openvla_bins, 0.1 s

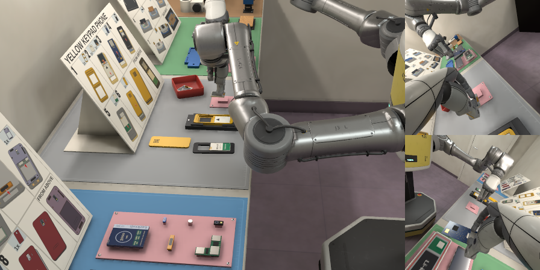R 70 -297 1672, 15 85 51, -13 53 -84, 8, tips 17 34 123, 18 67 124, 7 48 68, -11 47 60. L 53 -124 1482, 3 85 53, -12 53 -84, 0, tips 18 -41 122, 19 -62 124, 7 -48 73, -11 -45 64. Base. Camera 740, -4 -85 -53

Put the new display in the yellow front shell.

128 128 128 128 128 128 0 128 128 127 128 128 128 128 128 128 128 128 128 122 136 116 126 126 127 0 128 128 128 129 129 128 128 128 128 128 128 129 128 128 128
